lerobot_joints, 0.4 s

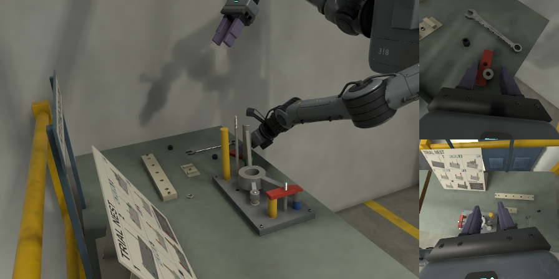R joints 143 60 -114 126 -66 1 -37, 510 -243 447, 65 17 -74, 25 -97 0, 38. L joints 61 -21 -108 62 -18 -32 -91, 393 -367 35, 38 -64 -67, -87 -50 -1, 49. Torso joints 492. Camera 919 677 587, -32 -86 -40, -92 38 -6
{"right_j1.pos": 142.8, "right_j2.pos": 60.1, "right_j3.pos": -114.3, "right_j4.pos": 125.9, "right_j5.pos": -66.4, "right_j6.pos": 0.9, "right_j7.pos": -37.0, "right_grip.pos": 40, "left_j1.pos": 60.7, "left_j2.pos": -21.1, "left_j3.pos": -108.3, "left_j4.pos": 62.0, "left_j5.pos": -18.0, "left_j6.pos": -31.7, "left_j7.pos": -90.8, "left_grip.pos": 53, "t1.pos": 492.3}

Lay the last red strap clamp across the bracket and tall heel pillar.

{"right_j1.pos": 142.8, "right_j2.pos": 60.1, "right_j3.pos": -114.2, "right_j4.pos": 125.9, "right_j5.pos": -66.4, "right_j6.pos": 1.0, "right_j7.pos": -37.0, "right_grip.pos": 40, "left_j1.pos": 59.2, "left_j2.pos": -21.6, "left_j3.pos": -107.5, "left_j4.pos": 60.4, "left_j5.pos": -17.5, "left_j6.pos": -31.8, "left_j7.pos": -92.6, "left_grip.pos": 53, "t1.pos": 491.4}
